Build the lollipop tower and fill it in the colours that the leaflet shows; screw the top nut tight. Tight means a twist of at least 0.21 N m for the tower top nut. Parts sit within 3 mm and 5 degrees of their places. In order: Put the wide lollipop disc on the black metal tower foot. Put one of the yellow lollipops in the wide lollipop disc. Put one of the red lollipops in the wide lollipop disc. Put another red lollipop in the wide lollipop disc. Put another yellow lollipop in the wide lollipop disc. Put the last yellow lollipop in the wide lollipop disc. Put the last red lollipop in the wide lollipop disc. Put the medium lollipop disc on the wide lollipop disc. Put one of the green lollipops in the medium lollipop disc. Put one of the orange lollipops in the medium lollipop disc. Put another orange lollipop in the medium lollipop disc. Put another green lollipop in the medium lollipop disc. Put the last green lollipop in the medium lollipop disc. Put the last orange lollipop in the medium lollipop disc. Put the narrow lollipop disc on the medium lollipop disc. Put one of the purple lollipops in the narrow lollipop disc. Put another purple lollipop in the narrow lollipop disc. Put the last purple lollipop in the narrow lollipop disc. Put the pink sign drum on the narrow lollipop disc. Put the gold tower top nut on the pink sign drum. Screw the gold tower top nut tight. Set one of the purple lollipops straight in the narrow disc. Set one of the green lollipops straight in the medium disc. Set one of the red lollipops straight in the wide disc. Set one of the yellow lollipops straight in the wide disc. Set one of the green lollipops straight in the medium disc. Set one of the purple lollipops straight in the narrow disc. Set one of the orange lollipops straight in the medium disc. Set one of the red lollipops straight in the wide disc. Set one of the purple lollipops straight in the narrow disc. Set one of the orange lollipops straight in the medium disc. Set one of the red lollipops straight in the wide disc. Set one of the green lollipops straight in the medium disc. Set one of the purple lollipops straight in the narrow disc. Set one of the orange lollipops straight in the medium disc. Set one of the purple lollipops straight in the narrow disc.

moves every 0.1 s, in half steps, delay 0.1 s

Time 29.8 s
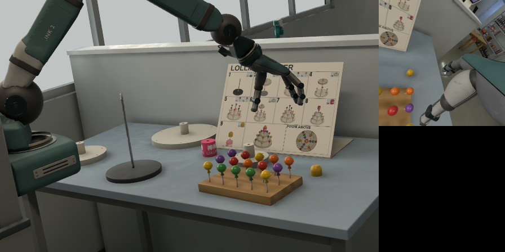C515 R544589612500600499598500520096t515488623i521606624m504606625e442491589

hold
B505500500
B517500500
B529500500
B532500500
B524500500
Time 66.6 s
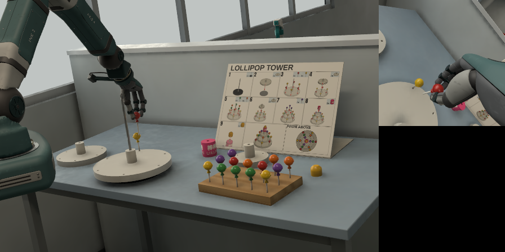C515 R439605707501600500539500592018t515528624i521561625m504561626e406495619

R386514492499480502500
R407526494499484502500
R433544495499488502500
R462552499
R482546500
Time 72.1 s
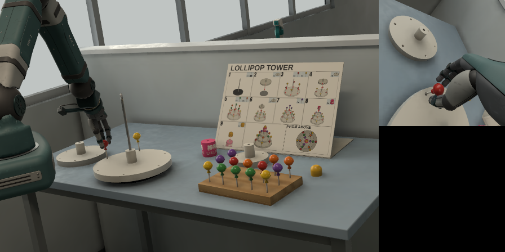C515 R412625706509599496509503600035t515521624i522571625m504571626e397501629

R500490500
R500472500m500499499
R504446498500500500500
R511418499500502500500
R530406499500504500500
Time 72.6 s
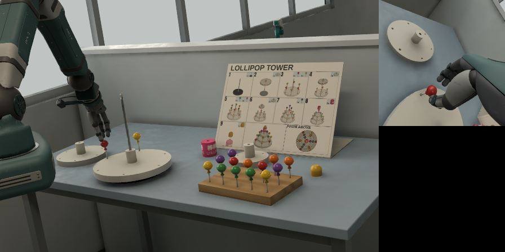C515 R413617706510599496509503600034t515522624i521571625m504571625e396497625

R554412499501508498500
R584434498500512497500
R609460499500516497500
R625482499500518497500
R632494497501518496500
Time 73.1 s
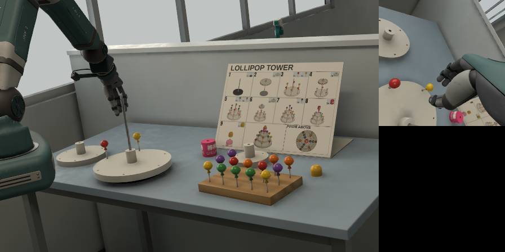C515 R433599706511599495520503598034t515522624i521571625m504571625e400490615

R634500494500518494500
R633502490500516494500
R629506479500516494500
R628510465500516494500
R621514448500516494500
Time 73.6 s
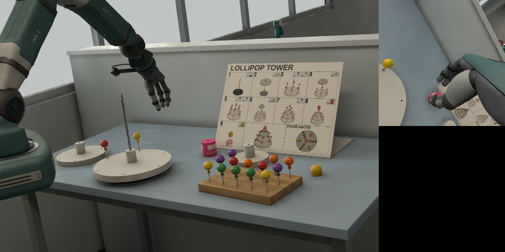C515 R467600702514599492535502594034t515522624i521571625m504571625e413496617

R611518435501516493500
R600524420501516493500
R588528407500516494500
R574532395498516496500
R561532389498516496500
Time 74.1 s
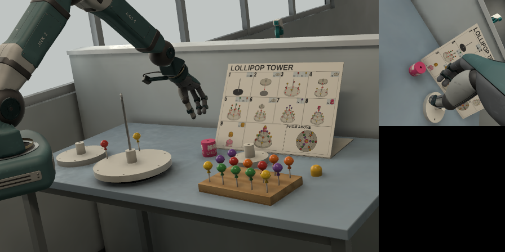C515 R494606682517598490549501587034t515522624i521571625m504571625e425499612

R552534384498516496500
R549536381498518496500
R548536380498518496500
R546534382498518496500
R540530392497516497500
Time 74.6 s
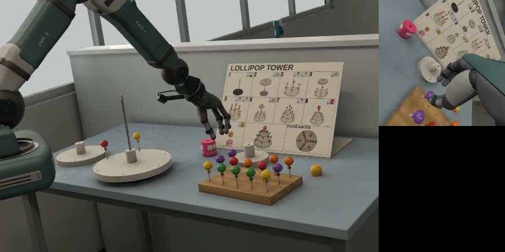C515 R506616651518597485563500578034t515522624i521571625m504571625e432498602

R534526408497514497500
R525530434497510497500
R516538463
R509542484
R504540493
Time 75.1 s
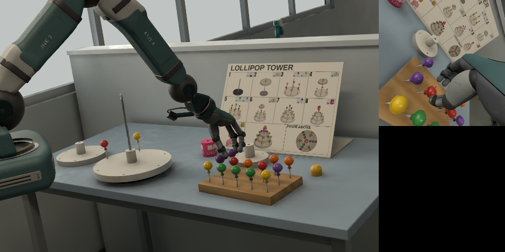C515 R513625634519597482570500572034t515522624i521571625m504571625e439501597

R500528497
R500514500
hold
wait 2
Rt500505500i500495500m500496500
hold
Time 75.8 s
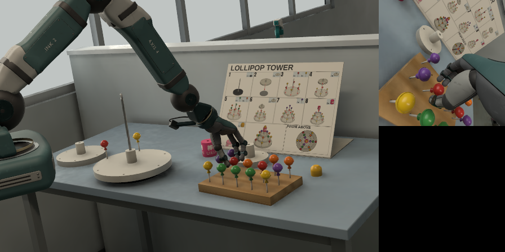C515 R513630634519597482570500572034t515522624i521571625m504571625e442505598

Rt500505500i500495500m500496500
Rt500504500i500495500m500496500
Rt500504500i500495500m500496500
Rt500504500i500495500m500496500
Rt500499500m500496500
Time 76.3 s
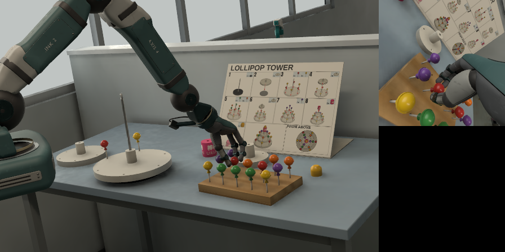C515 R513630634519597482570500572021t515528624i521564626m504565625e442505598

Rt500501499i500498499m501500500
Rt500505499i500497499
Rt501511497i500495498m500500499
R498490499t501510498m500498499
R498472499t501508498
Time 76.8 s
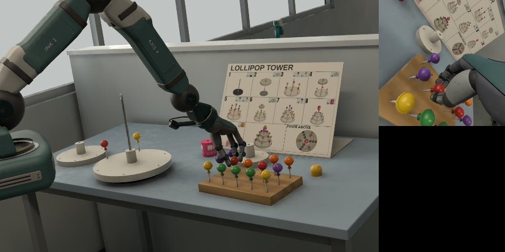C515 R513630634519597482570500572018t515529624i521562625m504564625e442505598

R497444503
R493418508
R482408521500496500500
R466418539500490500500
R451442563499484502500
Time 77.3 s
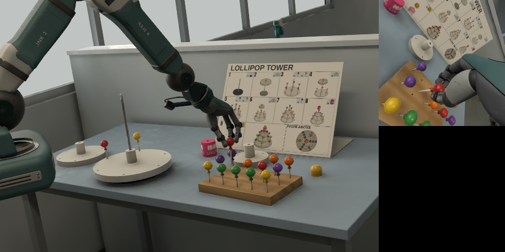C515 R511613636519597483569499573017t515530624i521562625m504564625e433495595

R434472583499478502500
R424496595500476500500
R420508600500474500500
R417514603500474500500
R416516604502474501500
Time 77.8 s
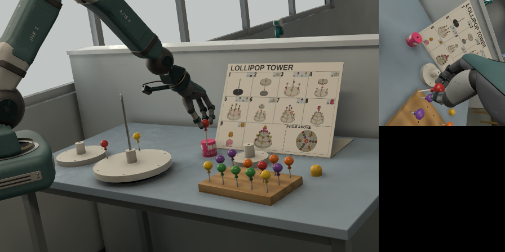C515 R494606657522596486553500585017t515530624i521562625m504564625e423491600

R414516606502474501500
R414518603502476501500
R415516601502476501500
R419516597500476500500
R430518585500480500500
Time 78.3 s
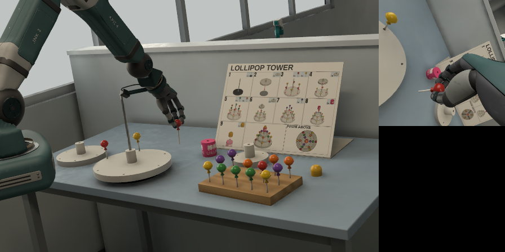C515 R473611684525597492532500595017t515530624i521562625m504564625e417495612

R448522563502486501500
R466528539503492500500
R483534517
R492528506
R497512503
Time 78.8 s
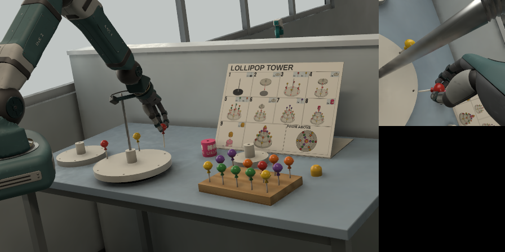C515 R462617699526597495521500598017t515530624i521562625m504564625e415501621

hold
hold
R498504499500498497500
R497508500501494496500
R496510502500494494500
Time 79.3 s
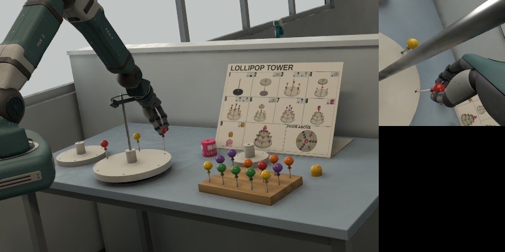C515 R461619699526596495520499598017t515530624i521562625m504564625e416502622

R497508500498494496500
R498504499500496497500
hold
hold
R500500500501500498500
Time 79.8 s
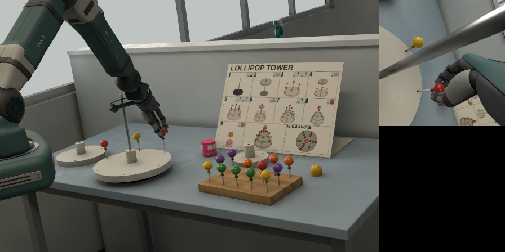C515 R461621699530595496516499599017t515530624i521562625m504564625e416503623

R500500500503498497500
R500504500
R500510500
R500512500t502507499m500497499
R500510500
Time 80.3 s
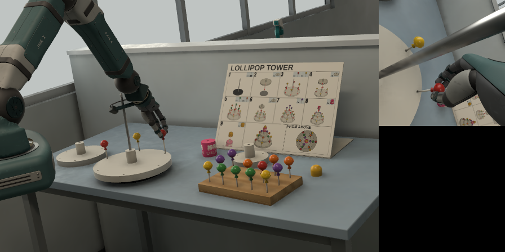C515 R461622699531595498515498599017t515530624i521562625m504564625e416503624

hold
hold
hold
R500504500501498498500
R500508500504498495500
